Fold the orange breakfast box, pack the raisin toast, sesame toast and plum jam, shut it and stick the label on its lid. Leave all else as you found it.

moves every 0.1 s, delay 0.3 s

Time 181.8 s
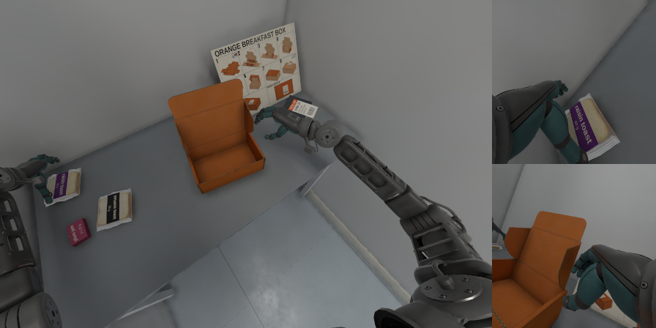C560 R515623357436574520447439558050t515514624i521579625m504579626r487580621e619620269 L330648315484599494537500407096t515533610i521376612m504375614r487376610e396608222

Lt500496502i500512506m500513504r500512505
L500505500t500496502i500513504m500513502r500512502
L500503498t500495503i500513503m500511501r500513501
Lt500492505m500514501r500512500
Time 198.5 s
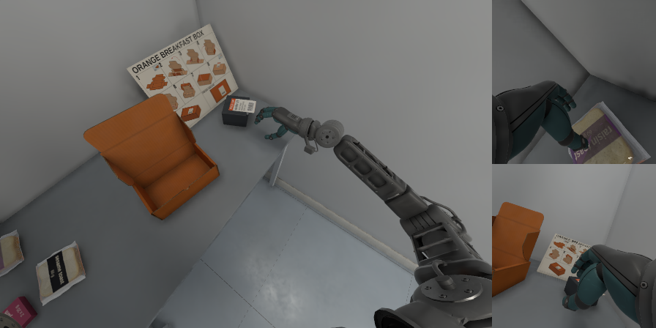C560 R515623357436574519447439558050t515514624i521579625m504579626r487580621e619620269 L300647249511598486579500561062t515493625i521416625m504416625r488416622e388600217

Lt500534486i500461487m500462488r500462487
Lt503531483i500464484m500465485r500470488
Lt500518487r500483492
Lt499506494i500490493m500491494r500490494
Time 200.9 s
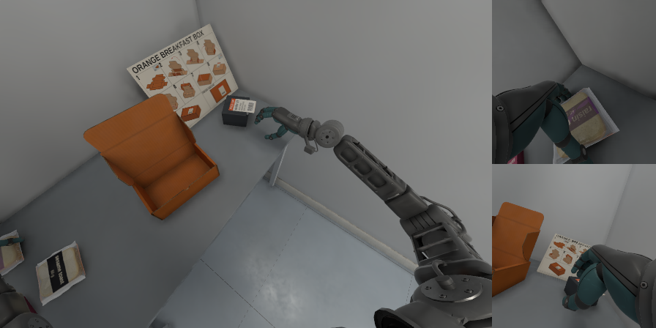C560 R515623357436574519447439558050t515514624i521579625m504579626r487580621e619620269 L307655256507600501575494566096t515522618i521385619m504384620r488384616e393611214

L500502500t500492503i500501501m500502501
L500502500t501475508i500511504m500507502
L500502500t501500500i501500500m500499500
L500503500t500499500i500501501m500501501r500506504
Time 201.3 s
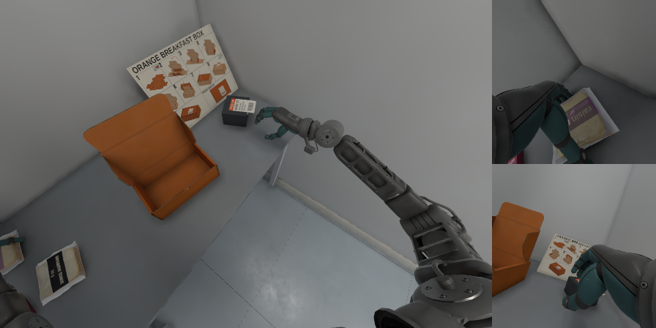C560 R515623357436574519447439558050t515514624i521579625m504579626r487580621e619620269 L307656256506600501575495566096t515524616i521386619m504386620r488385617e393611214

L500503500t500511497i500493498m500496499r499500500
L500503500t500505498r500499499
L500502500i500497499
L500502500
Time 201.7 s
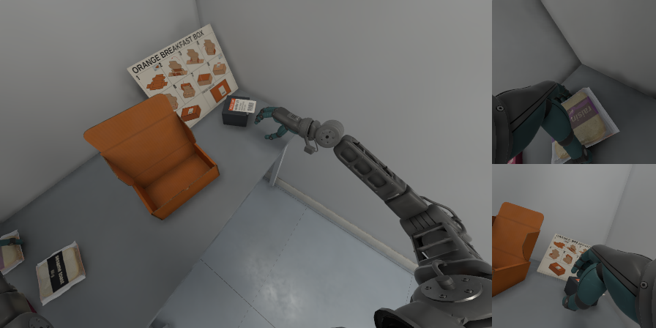C560 R515623357436574519447439558050t515514624i521579625m504579626r487580621e619620269 L307657256506600501575495566096t515515620i521389621m504388622r488388619e393611214

L500503500
L500500500i500501500
hold
hold
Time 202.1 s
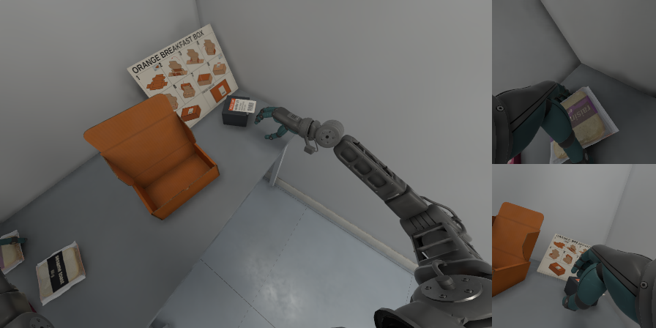C560 R515623357436574520447439558050t515514624i521579625m504579626r487580621e619620269 L307657256506600501575495566096t516520618i521386620m504386621r488385617e394612214

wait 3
Lt499502500
Lt499498502
Lt500489505
Lt502484505
Lt503479505
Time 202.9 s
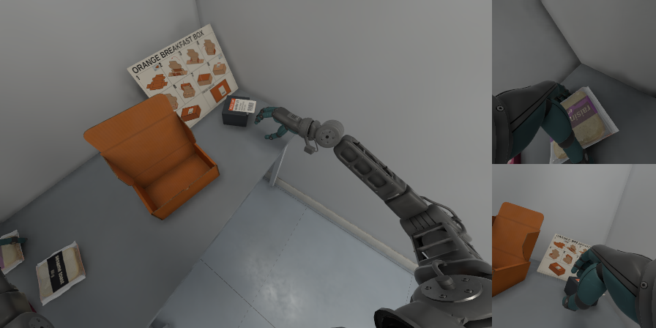C560 R515623357436574519447439558050t515514624i521579625m504579626r487580621e619620269 L307657256506600501575495566096t515521618i521387620m504386621r488385617e394611214

Lt503483503
hold
Lt501492501
Lt501492500
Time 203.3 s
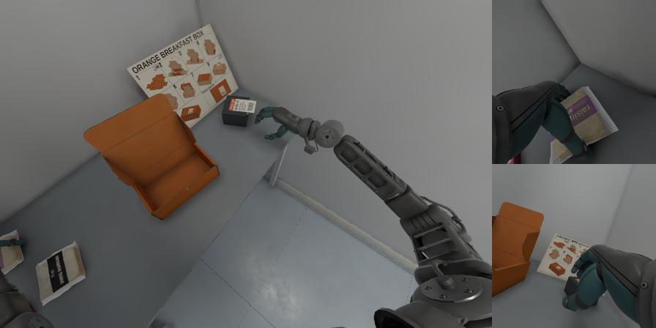C560 R515623357436574519447439558050t515514624i521579625m504579626r487580621e619620269 L307657256506600501575495566096t517503624i521386620m504386621r488385617e394611214

Lt501490500
Lt501489499
Lt501489499
Lt501489499
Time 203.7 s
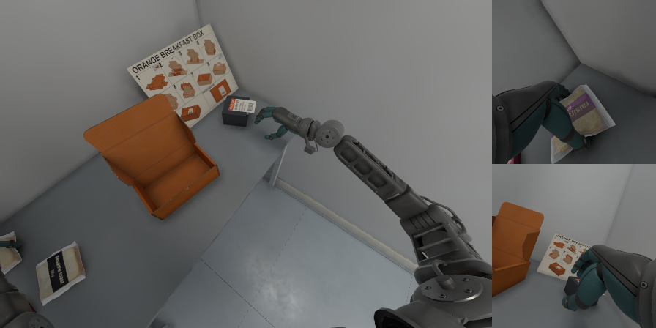C560 R515623357436574520447439558050t515514624i521579625m504579626r487580621e619620269 L307657256506600501575495566093t519494625i521386619m504386621r488385617e394611214

hold
Lt501490498
Lt501489498
hold
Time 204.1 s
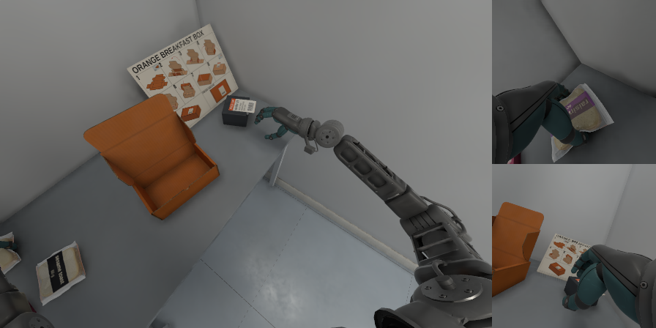C560 R515623357436574519447439558050t515514624i521579625m504579626r487580621e619620269 L307657256506600501575495566085t520486625i521385619m504385621r488385617e394611214

Lt500498500
Lt499501501
hold
hold
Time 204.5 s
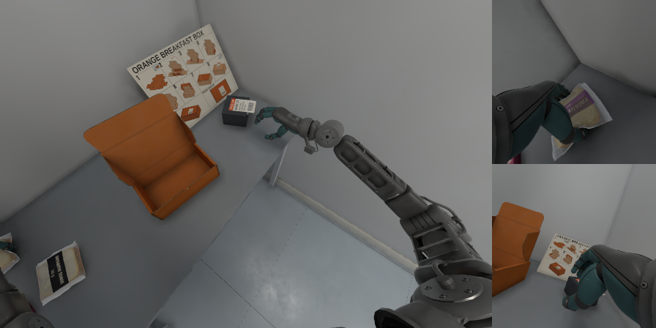C560 R515623357436574519447439558050t515514624i521579625m504579626r487580621e619620269 L307657256506600501575495566080t521480624i521385619m504385621r488384616e394611214

Lt499497500
hold
hold
L501500500
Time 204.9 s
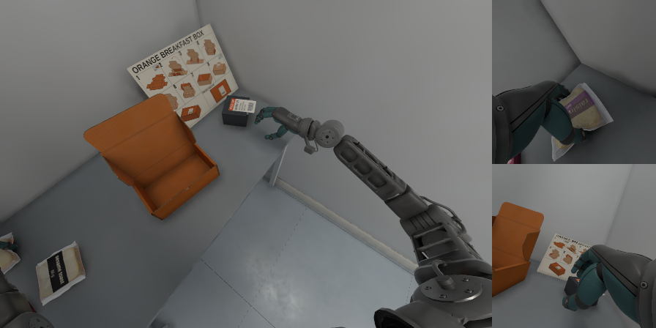C560 R515623357436574519447439558050t515514624i521579625m504579626r487580621e619620269 L307657256506600501575495566086t520486625i521385619m504385621r488384616e394611214

hold
hold
hold
hold
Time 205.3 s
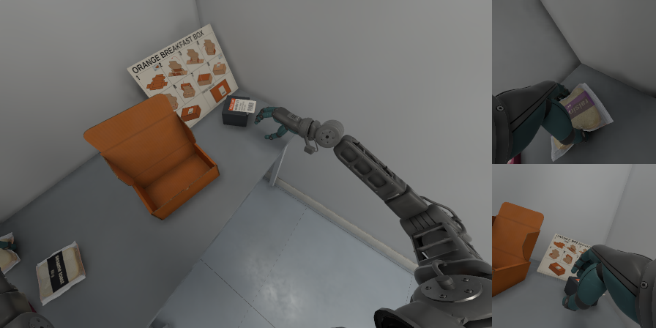C560 R515623357436574519447439558050t515514624i521579625m504579626r487580621e619620269 L307657256506600501575495566087t520487625i521385619m504385621r488384616e394612214

hold
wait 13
L500496500
L500492500
L500490500
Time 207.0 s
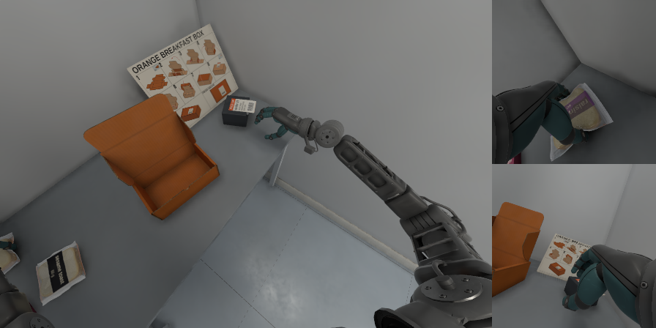C560 R515623357436574519447439558050t515514624i521579625m504579626r487580621e619620269 L307657256506600501575495566087t520487625i521385619m504385621r488384616e394612214

L500489500
L500487500
L499485500
L499484500
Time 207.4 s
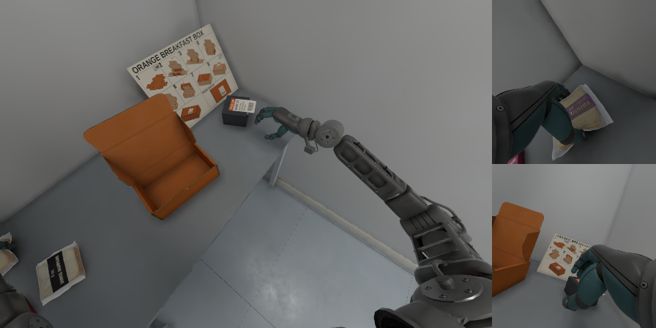C560 R515623357436574519447439558050t515514624i521579625m504579626r487580621e619620269 L307654256506600501575495566087t520487625i521385619m504385621r488384617e393611214

L500485500
L500490500
hold
hold
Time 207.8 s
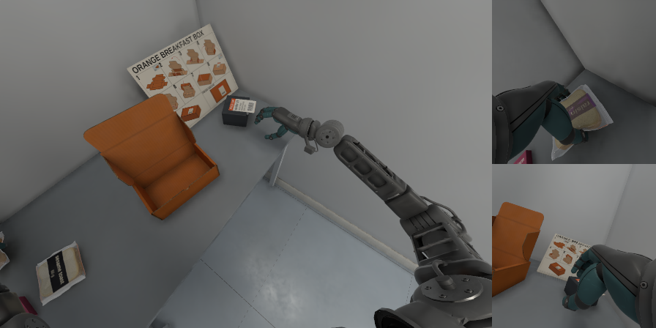C560 R515623357436574519447439558050t515514624i521579625m504579626r487580621e619620269 L307648256506600501575495566087t520487625i521385619m504385621r488384617e393610214

hold
hold
hold
L499499500
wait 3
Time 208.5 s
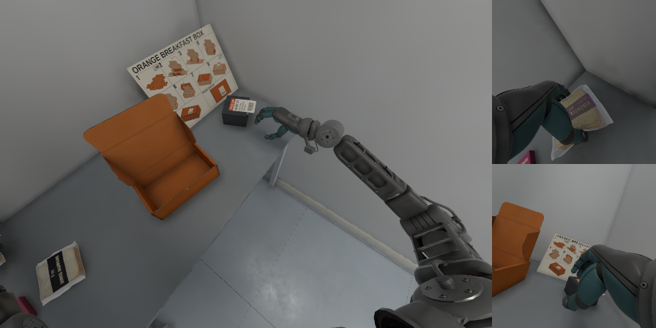C560 R515623357436574519447439558050t515514624i521579625m504579626r487580621e619620269 L307647256506600501575495566087t520487625i521385619m504385621r488384617e392610214

hold
hold
hold
hold
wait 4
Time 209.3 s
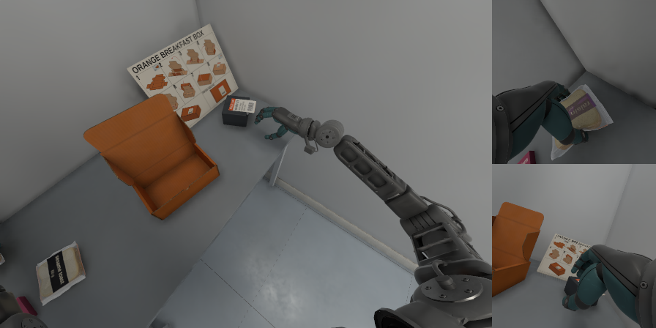C560 R515623357436574519447439558050t515514624i521579625m504579626r487580621e619620269 L307647256506600501575495566087t520487625i521385619m504385621r488384617e392609214

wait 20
L507494504500507500500
L515489509499515501500
L521486512499519501500
L522486512499520501500
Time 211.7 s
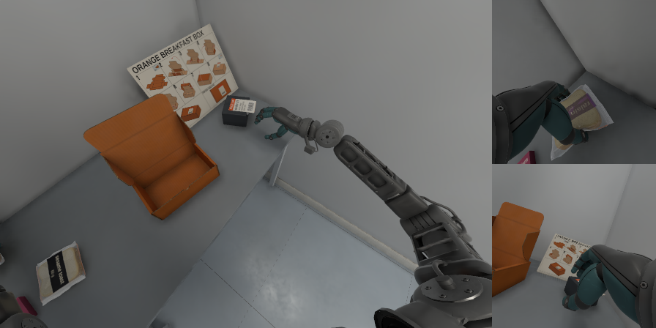C560 R515623357436574520447439558050t515514624i521579625m504579626r487580621e619620269 L307646256506600501577495564087t520487625i521385619m504385621r488384617e393610214

L524485512500522500500
L526485512500525500500
L530486512500528500500
L533488511499530500500
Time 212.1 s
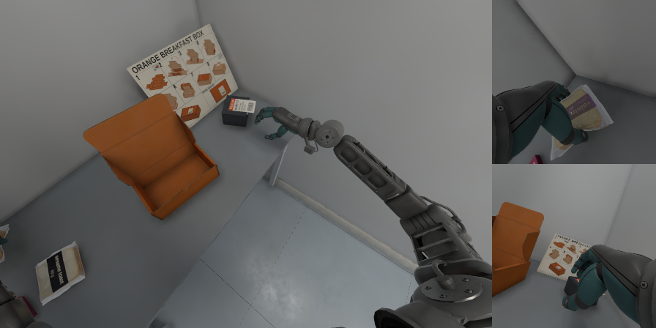C560 R515623357436574519446439558050t515514624i521579625m504579626r487580621e619620269 L316640261505600498592497539087t520487625i521385619m504385621r488384617e396618208

L534489510499530500500
L534490510500530500500e504511478
L534491510500530500500
L534492509499530500500
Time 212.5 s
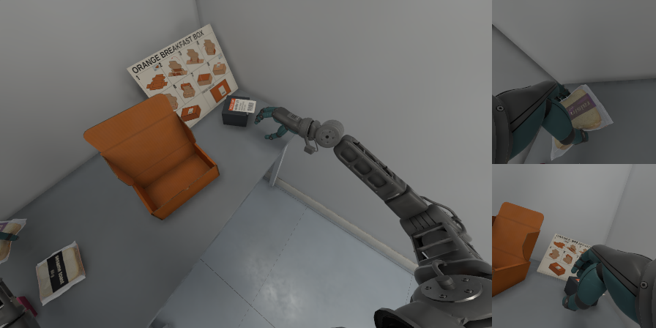C560 R515623357436574519446439558050t515514624i521579625m504579626r487580621e619620270 L329635266503600495600497500087t520487625i521385619m504385621r488384617e398625200

L535492509499530500500
L535491508500530500500
L536492506500530500500
L538493503500530500500
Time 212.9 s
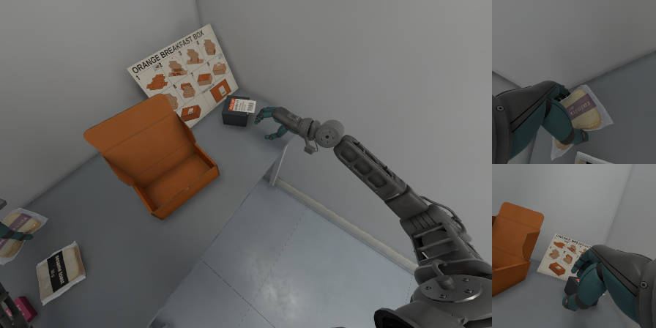C560 R515623357436574519446439558050t515514624i521579625m504579626r487580621e619620269 L343632269500600494591497459087t520487625i521385619m504385621r488384617e400628192

L541495501500530500500
L544496498500530500500
L546497496500530500500
L547498494500530500500
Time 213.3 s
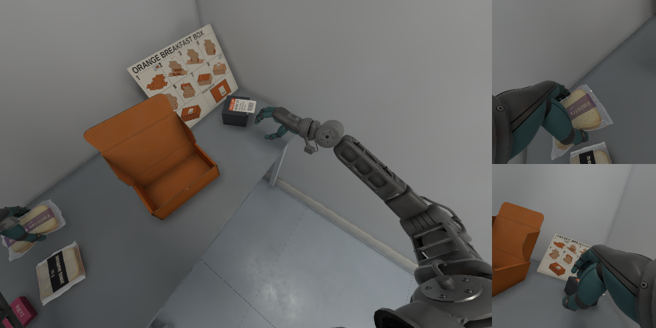C560 R515623357436574519446439558050t515514624i521579625m504579626r487580621e619620269 L358629271497600494566498425087t520487625i521385619m504385621r488384617e401631186

L547498492500529500500
L547498492500528500500
L548498493500528500500
L548498494500529500500
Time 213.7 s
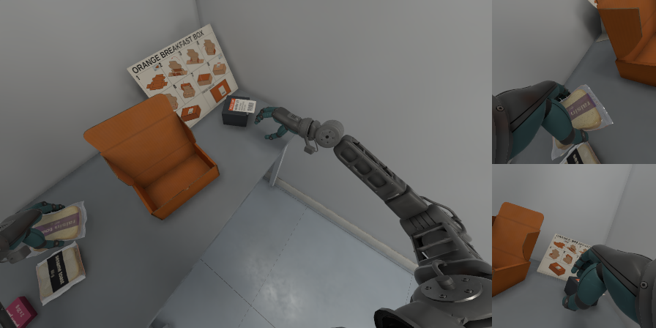C560 R515623357436574519446439558050t515514624i521579625m504579626r487580621e619620269 L377628269494600496530498405087t520487625i521385619m504385621r488384617e404633179

L548499497499528500500
L547498501499527500500
L546498507500525499500
L545498512500524499500e500501518
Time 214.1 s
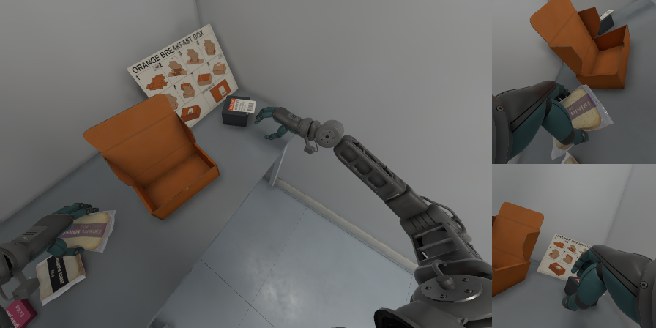C560 R515623357436574519446439558050t515514624i521579625m504579626r487580621e619620270 L396627266492600499491498400087t520487625i521385619m504385621r488384616e406634175

L545498516500522499500e501501524
L544498519500521500500e501500528
L541498523500518500500e501499532
L539499527500516499500e503499536
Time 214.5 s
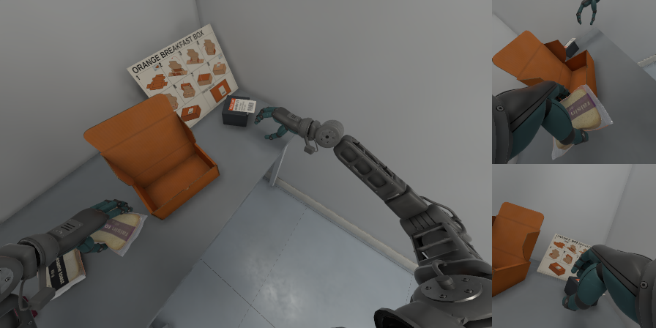C560 R515623357436574519447439558050t515514624i521579625m504579626r487580621e619620269 L414626270493600502458498409087t520487625i521385619m504385621r488384616e405634181

L535499531500512499500e506498538
L532500535500509499500e508497539
L530501537500507500500e510496539
L529501538501507500500e512495538
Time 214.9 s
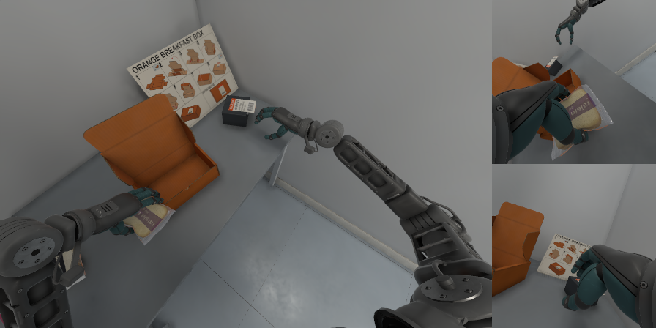C560 R515623357436574520447439558050t515514624i521579625m504579626r487580621e619620269 L430626281493600503438498421087t520487625i521385619m504385621r488384616e407633195

L526501538501506500500
L522501538501505500500
L514502537500503500500
L506502537500502500500
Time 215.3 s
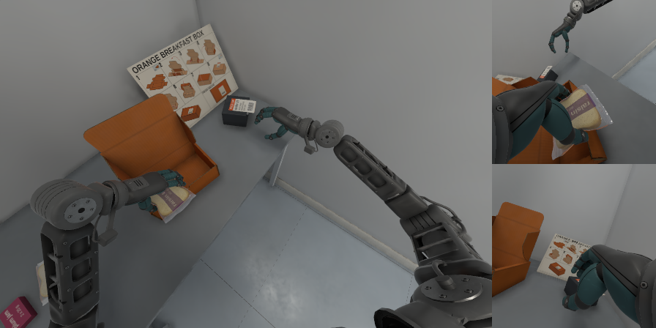C560 R515623357436574520446439558050t515514624i521579625m504579626r487580621e619620269 L442626296494600504431498428087t520487625i521385619m504385621r488384616e411631210

L499503535
L495504534501501499500
L493504533
L493503530501500500500
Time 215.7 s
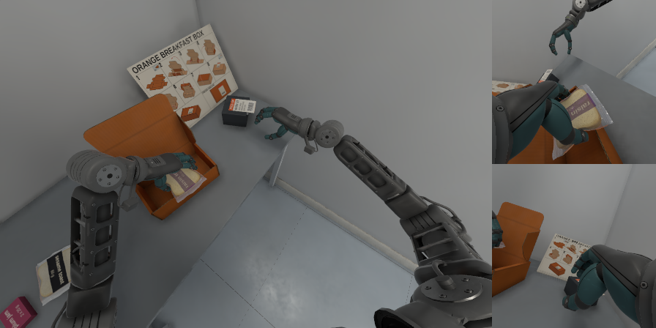C560 R515623357436574520447439558050t515514624i521579625m504579626r487580621e619620269 L446627310493600503428497430087t520487625i521385619m504385621r488384616e414627222

L495501519
L498501508
hold
hold
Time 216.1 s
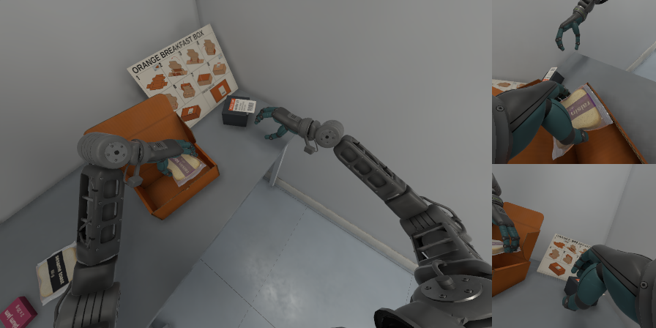C560 R515623357436574520447439558050t515514624i521579625m504579626r487580621e619620269 L443629322494600504428498430087t520487625i521385619m504385621r488384617e416623229

hold
hold
hold
hold
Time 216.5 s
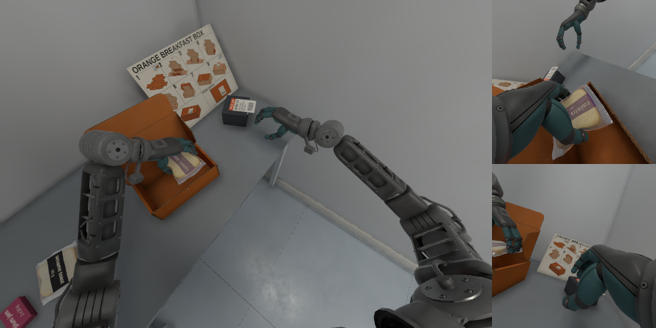C560 R515623357436574519447439558050t515514624i521579625m504579626r487580621e619620269 L443629322494600504428498430087t520487625i521385619m504385621r488384617e416623229

hold
hold
hold
hold
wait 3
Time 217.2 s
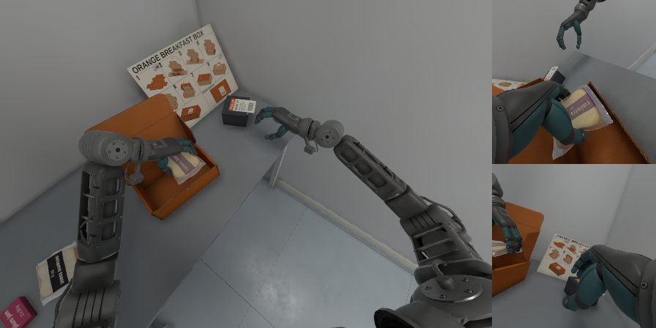C560 R515623357436574519447439558050t515514624i521579625m504579626r487580621e619620269 L443629322494600504428498430087t520487625i521385619m504385621r488384617e416623229

hold
hold
hold
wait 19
L497509501
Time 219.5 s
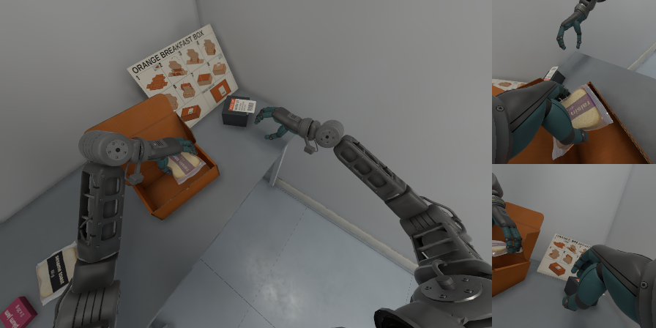C560 R515623357436574519447439558050t515514624i521579625m504579626r487580621e619620269 L443629322494600504428498430087t520487625i521385619m504385621r488384617e416623229

L495520503
L496530502
L498532501
L500534500
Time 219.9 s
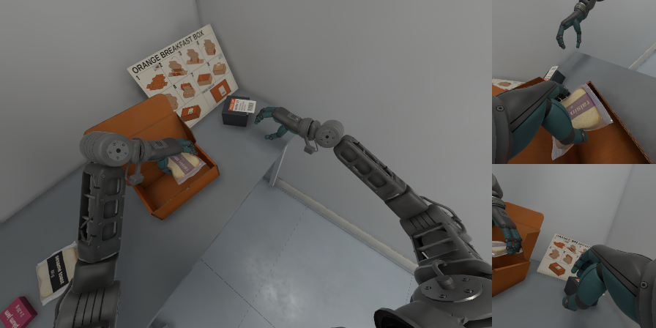C560 R515623357436574520447439558050t515514624i521579625m504579626r487580621e619620269 L442632323494600504428498430087t520487625i521385619m504385621r488384617e416624228

L500533500
L500531500
L500526500
L500519501
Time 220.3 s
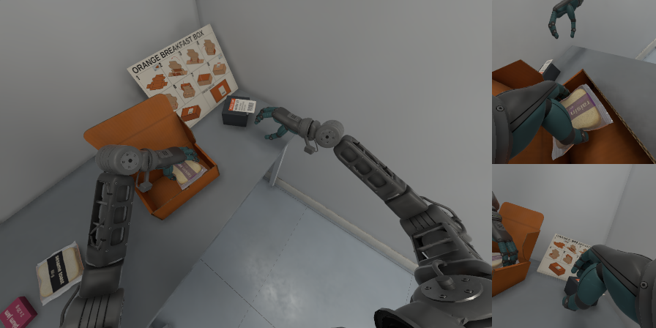C560 R515623357436574519446439558050t515514624i521579625m504579626r487580621e619620269 L442646323494600504428498430087t520487625i521385619m504385621r488384617e417628224

L500513500
L500507500
hold
hold
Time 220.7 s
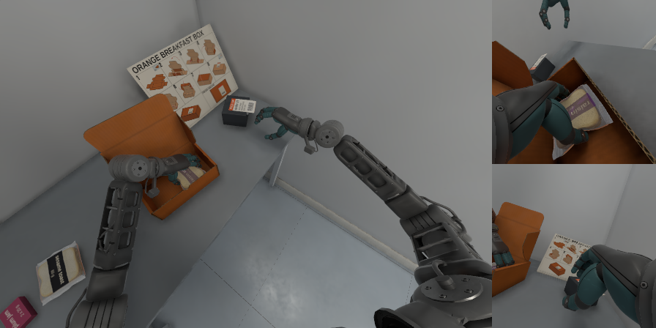C560 R515623357436574519446439558050t515514624i521579625m504579626r487580621e619620269 L442654323494600504428498430087t520487625i521385619m504385621r488384617e418630221

hold
Lt495518499i500518507m500518505r500517505
L500499501t494535494i500508504m500507503r500507504
Lt494542485i501499499m500498498r500498499
Lt494526486i501490495m500489495r500489495
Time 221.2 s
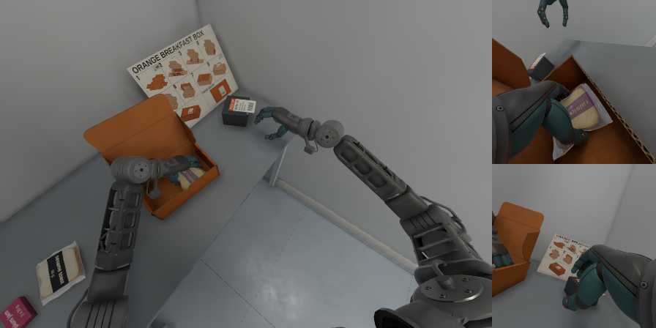C560 R515623357436574519447439558050t515514624i521579625m504579626r487580621e619620269 L442655323494600504428499430088t519491625i521388621m504388622r488388618e418630221

Lt497508494i500491495m500491496r500491495
Lt505497502m500495498
Lt509494505
Lt506496502
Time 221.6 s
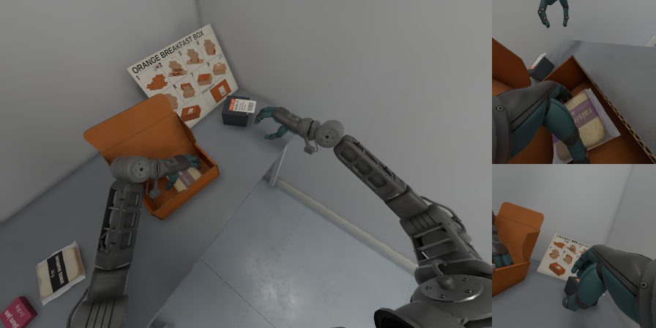C560 R515623357436574519447439558050t515514624i521579625m504579626r487580621e619620269 L442655323494600504428499430096t511530612i521386619m504385620r488384616e418630221

Lt499497500i500499500
hold
hold
Lt499500500
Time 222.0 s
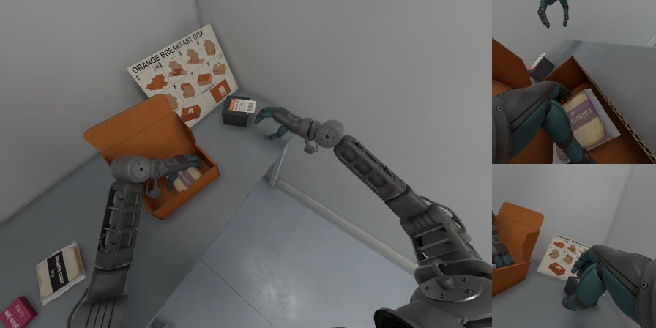C560 R515623357436574519447439558050t515514624i521579625m504579626r487580621e619620269 L442655323494600504428499430096t518524617i521383618m504383619r488383615e418630221

L501500501
hold
hold
hold
L500500501
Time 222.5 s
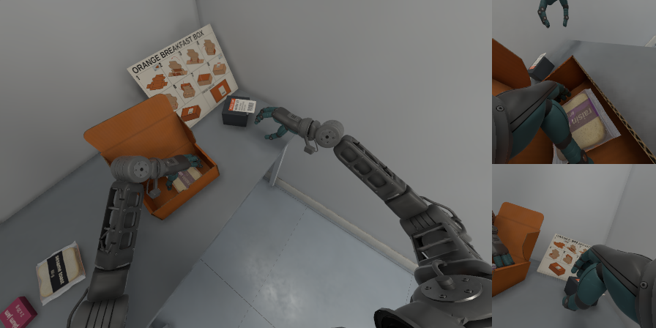C560 R515623357436574519447439558050t515514624i521579625m504579626r487580621e619620269 L442655323494600504428499430096t515523617i521383618m504383619r488383615e419630222

hold
hold
hold
L500499500i500500499r500499500
L500490499499500500500t497505497i500495496m500495496r500495496
